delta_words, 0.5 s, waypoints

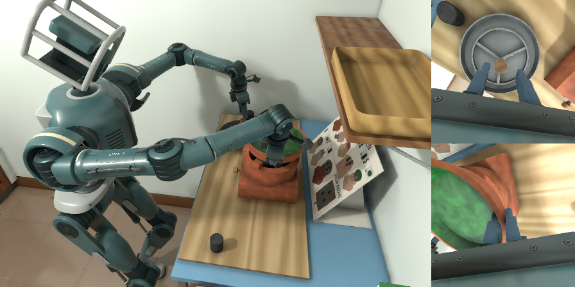R 172 633 732, 7 94 32, -19 33 -92, 10. L 111 722 1153, 17 98 4, 22 0 -98, 45. Base. Camera 876, -1 61 79, 100 2 0

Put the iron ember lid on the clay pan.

R right 2 down 15 away 48 tipaway 1 ccw 1 close 9 L left 1 down 2 away 4 cw 1 B500500500
